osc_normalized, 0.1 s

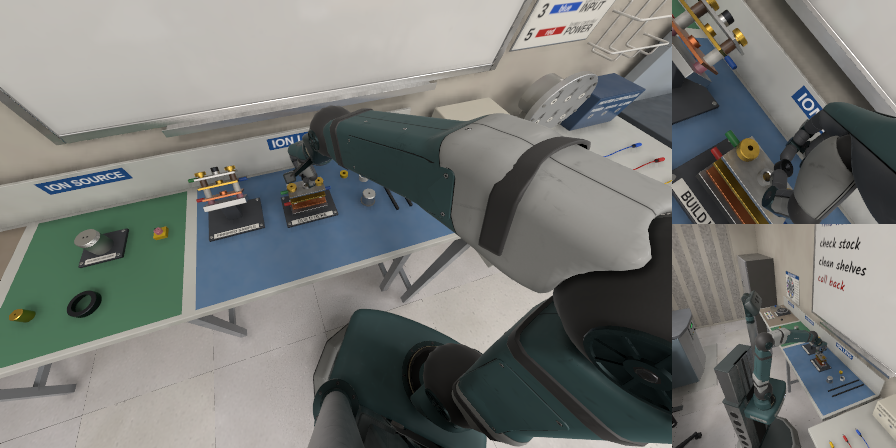R 345 428 118, 2 2 -100, 58 82 3, 6, tips 18 32 107, 18 60 108, 7 45 63. Base. Head 23 58. Camera 4 200 547, 49 20 -85, 38 -92 0

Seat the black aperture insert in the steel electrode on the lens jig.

[0.000, 0.000, 0.000, 0.000, 0.000, 0.000, 1.00, -0.005, -0.013, 0.006, -0.004, 0.012, 0.006, 0.000, 0.000, 0.000, 0.000, 0.000, 0.000, 0.000, 0.000]
